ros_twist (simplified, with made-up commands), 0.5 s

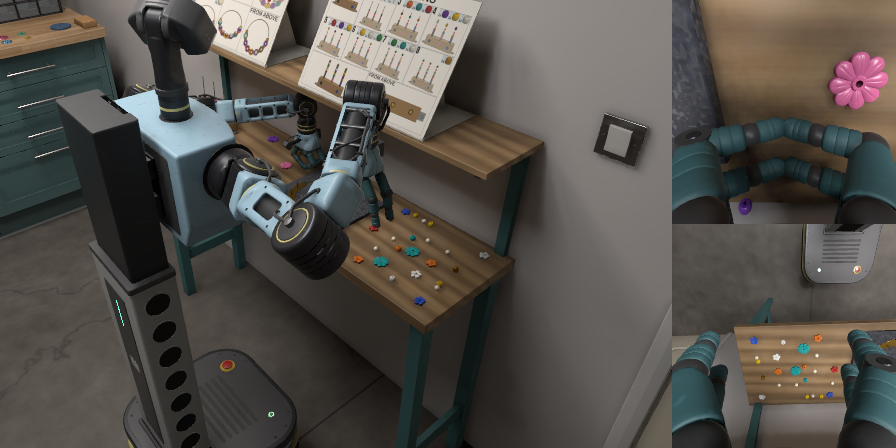R 251 -351 1071, 0 0 -100, 0 100 0, 112, tips 19 -66 131, 19 66 131, -19 66 131, -19 -66 131. L 551 198 795, 2 0 -100, -2 100 0, 0, tips 19 5 108, 19 -6 109, -19 -6 106, -19 7 106. Base. Camera -415 -1040 1706, 53 61 -58, 76 -65 1

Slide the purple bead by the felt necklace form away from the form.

right_twist: {linear: {x: 0.000, y: 0.000, z: 0.000}, angular: {x: 0.00, y: 0.00, z: 0.00}}
right_gripper: {position: 0.112}
right_thumb: {thumb_x: 0.000, thumb_y: 0.000, thumb_z: 0.000}
right_index: {index_x: 0.000, index_y: 0.000, index_z: 0.000}
right_middle: {middle_x: 0.000, middle_y: 0.000, middle_z: 0.000}
right_ring: {ring_x: 0.000, ring_y: 0.000, ring_z: 0.000}
left_twist: {linear: {x: 0.040, y: -0.034, z: 0.056}, angular: {x: 0.00, y: -0.05, z: 0.00}}
left_gripper: {position: 0.024}
left_thumb: {thumb_x: 0.000, thumb_y: 0.038, thumb_z: 0.006}
left_index: {index_x: 0.000, index_y: -0.043, index_z: 0.008}
left_middle: {middle_x: 0.000, middle_y: -0.033, middle_z: 0.007}
left_ring: {ring_x: 0.000, ring_y: 0.032, ring_z: 0.007}
cmd_vel: {linear: {x: 0.000, y: 0.000}, angular: {z: 0.000}}
